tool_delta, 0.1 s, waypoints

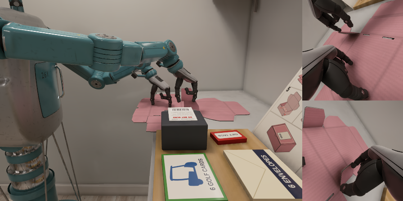R 140 230 779, -6 99 -8, 97 8 21, 31, tips 15 16 124, 15 82 125, 6 44 74. L 40 280 890, -2 100 1, -90 -2 43, 49, tips 16 -3 124, 15 -92 126, 6 -43 74. Base. Camera 1118, -1 28 96, 100 4 0

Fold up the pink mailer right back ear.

R489503485496492477491t500509499i500493500m500500499 L499500506499500500502t500500501i500496500m500500500 B500500500
